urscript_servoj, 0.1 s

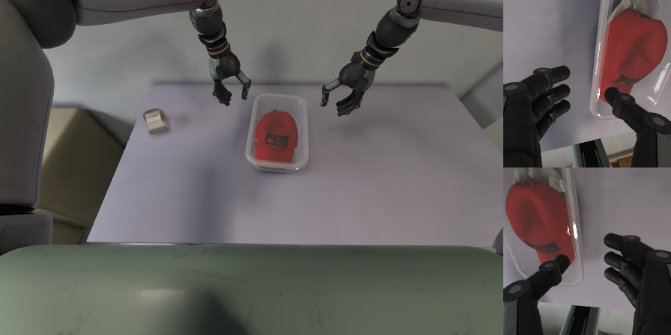R joints 117 41 -124 85 -64 29 -128, 612 -268 976, 3 23 -97, -12 -97 -23, 40, tips 0 -30 145, 23 28 147, 0 28 147, -23 28 147. L joints 109 11 -118 65 -64 36 -129, 653 55 975, -2 -22 -97, -12 -97 23, 40, tips 0 30 145, 23 -28 146, 0 -28 147, -23 -27 147. Torso joints 704. Base. Head 0 60. Camera 123 -1 1413, 50 0 -87, 0 -100 0
servoj([2.0363, 0.7205, -2.1640, 1.4815, -1.1254, 0.5113, -2.2310]) # right
rq_move(174) # right
set_thumb([0.000, -0.030, 0.145]) # right
set_index([0.023, 0.028, 0.147]) # right
set_middle([0.000, 0.028, 0.147]) # right
set_ring([-0.023, 0.028, 0.147]) # right
servoj([1.9077, 0.1985, -2.0670, 1.1288, -1.1189, 0.6255, -2.2529]) # left
rq_move(174) # left
set_thumb([0.000, 0.030, 0.145]) # left
set_index([0.023, -0.028, 0.146]) # left
set_middle([0.000, -0.028, 0.147]) # left
set_ring([-0.023, -0.027, 0.147]) # left
set_torso([0.704])
set_base([0.000, 0.000, 0.0000])
set_head([0.0017, 1.0466])

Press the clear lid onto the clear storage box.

servoj([2.0351, 0.7179, -2.1616, 1.4828, -1.1248, 0.5101, -2.2268]) # right
set_thumb([0.000, -0.031, 0.145]) # right
set_index([0.023, 0.028, 0.146]) # right
set_ring([-0.023, 0.028, 0.146]) # right
servoj([1.9076, 0.2039, -2.0691, 1.1308, -1.1181, 0.6255, -2.2565]) # left
set_thumb([0.000, 0.030, 0.146]) # left
set_index([0.023, -0.027, 0.147]) # left
set_middle([0.000, -0.028, 0.146]) # left
set_ring([-0.023, -0.028, 0.147]) # left
set_base([0.000, 0.000, -0.0002])
